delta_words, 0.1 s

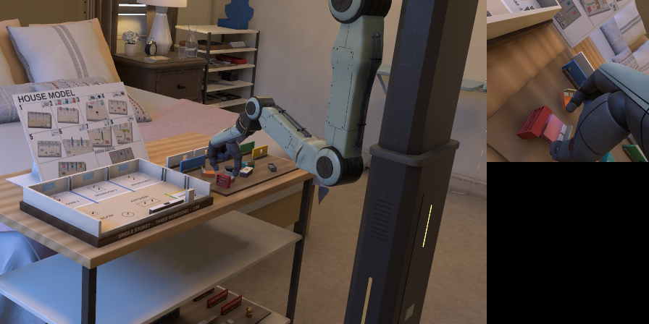R 2 604 1830, 13 97 22, -86 0 51, 33, tips 19 20 148, 19 92 150, 8 52 90, -13 48 80. Base. Camera 658, 3 30 95, 100 -10 0

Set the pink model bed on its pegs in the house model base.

R left 1 down 20 near 1 tipaway 0 open 1t501499500i501500500m500499500r501500500
